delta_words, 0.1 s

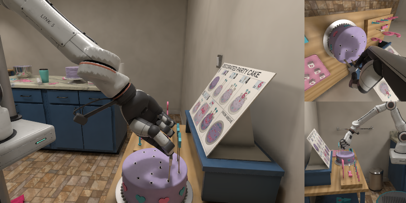R 62 265 408, 75 52 -42, 6 58 81, 9, tips 24 44 154, 25 86 156, 9 62 97, -14 58 86, -31 57 78. Camera 1306, 1 28 96, 100 -2 0

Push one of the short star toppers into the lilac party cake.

R down 4 close 3t501502500i501498499m500500500r500500500l501500500
